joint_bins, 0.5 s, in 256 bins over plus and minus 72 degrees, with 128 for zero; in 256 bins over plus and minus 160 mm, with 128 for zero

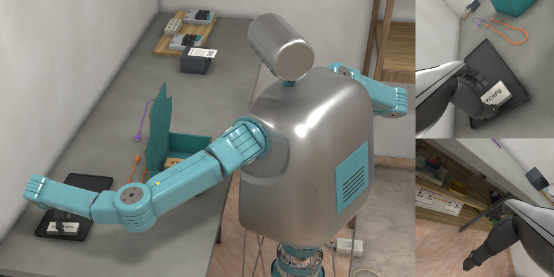R joints -35 53 11 134 22 -51 37, 332 -357 743, 0 0 -100, 100 0 0, 96, tips 15 -12 123, 21 106 124, 4 106 125. L joints 51 73 -41 66 113 -72 -73, 485 521 852, 0 0 -100, -61 80 0, 47, tips 15 -17 124, 21 -78 125, 4 -79 125. Torso joints 244. Base. Camera -700 1307 2026, 53 -65 -54, -77 -64 1

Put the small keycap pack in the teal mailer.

128 128 128 128 128 128 128 255 128 128 128 128 128 128 128 128 128 128 127 128 128 127 129 128 134 128 131 128 128 126 128 128 127 128 128 128 128 128
